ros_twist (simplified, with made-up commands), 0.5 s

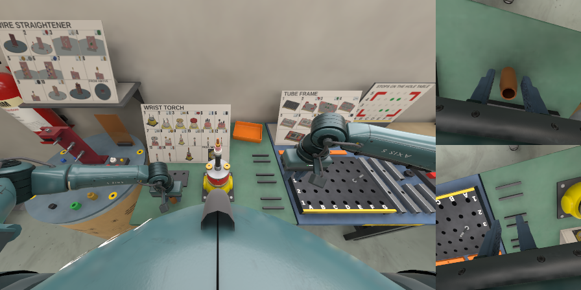R 342 -241 222, 1 -1 -100, 1 100 -1, 26. L 345 193 28, -1 0 -100, -1 100 0, 44. Base. Head 0 49. Camera 107 0 648, 66 0 -75, 0 -100 0

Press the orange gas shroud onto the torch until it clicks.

right_twist: {linear: {x: 0.000, y: 0.000, z: 0.000}, angular: {x: 0.00, y: 0.00, z: 0.00}}
right_gripper: {position: 0.026}
left_twist: {linear: {x: 0.000, y: 0.000, z: 0.000}, angular: {x: 0.00, y: -0.02, z: 0.01}}
left_gripper: {position: 0.004}
cmd_vel: {linear: {x: 0.000, y: 0.000}, angular: {z: 0.000}}
head: {pan: 0.00, tilt: 0.00}
